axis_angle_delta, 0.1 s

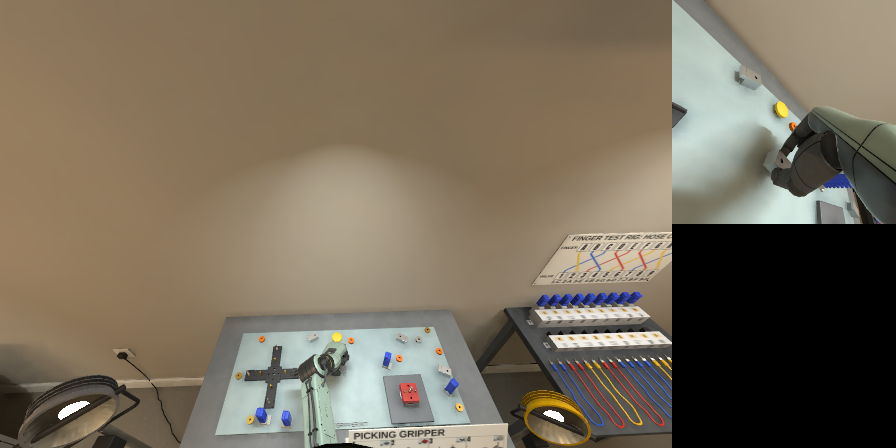R 548 23 48, -6 -31 -95, 98 -18 0, 9, tips 20 38 148, 21 77 150, 8 54 76, -14 52 67. Base. Camera 117 6 1069, 80 5 -60, 7 -100 0

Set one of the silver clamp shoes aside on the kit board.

position: 0.0 0.1 -0.3; rotation: 0.03 -1.00 0.02 0.2; gripper: 0.0; thumb: 0.1 1.6 -0.5; index: 0.2 -1.6 -0.5; middle: 0.0 -0.1 0.1; ring: 0.0 0.0 0.0
base: 0.0 0.0 0.0
